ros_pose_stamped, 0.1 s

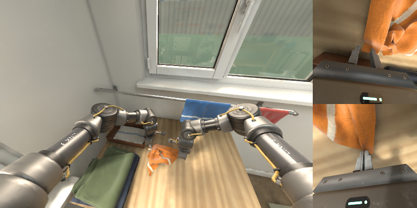R 482 -143 21, 10 -2 -99, 98 -18 10, 2. L 550 62 30, 4 -1 -100, -98 18 -4, 31. Base. Head 3 39. Camera 136 4 744, 78 4 -63, 5 -100 0
right_pose: {position: {x: 0.4825, y: -0.1433, z: 0.0213}, orientation: {x: 0.767, y: 0.639, z: 0.032, w: 0.040}}
right_gripper: {position: 0.0023}
left_pose: {position: {x: 0.5501, y: 0.0617, z: 0.0299}, orientation: {x: -0.641, y: 0.767, z: -0.016, w: 0.012}}
left_gripper: {position: 0.0314}
base: {forward: 0.0000, left: 0.0000, turn_left: 0.000}
head: {pan: 0.051, tilt: 0.680}

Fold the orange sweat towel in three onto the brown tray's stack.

right_pose: {position: {x: 0.4843, y: -0.1373, z: 0.0211}, orientation: {x: 0.763, y: 0.644, z: 0.033, w: 0.040}}
right_gripper: {position: 0.0000}
left_pose: {position: {x: 0.5489, y: 0.0676, z: 0.0297}, orientation: {x: -0.645, y: 0.764, z: -0.015, w: 0.011}}
base: {forward: 0.0000, left: 0.0000, turn_left: -0.001}
